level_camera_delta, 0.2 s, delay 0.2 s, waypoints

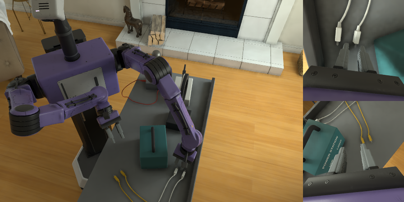R -180 960 614, 35 74 -57, -85 0 -52, 36. L 108 1118 556, -22 97 -10, -89 -15 44, 24. Base. Camera 1140, -2 75 66, 100 2 0

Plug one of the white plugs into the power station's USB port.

R500500500 L499503499499500501476 B500500500
